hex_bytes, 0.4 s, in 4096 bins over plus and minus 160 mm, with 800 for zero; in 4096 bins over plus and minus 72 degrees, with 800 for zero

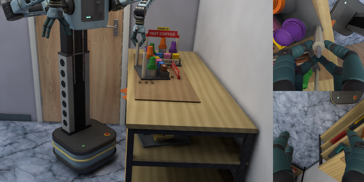R -397 311 1462, 0 100 0, 68 0 74, 112, tips 19 -66 131, 19 66 131, -19 66 131, -19 -66 131. L 39 447 1911, 0 100 1, -97 -1 25, 16, tips 19 16 130, 19 -16 130, -19 -5 131, -19 5 131. Base. Camera 619, 2 39 92, 100 -6 0

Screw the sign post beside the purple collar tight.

8008008008008008000008008008008008008008008008008008008008057CD8008037F9955FCD800800800800800800800800800800800800800800800
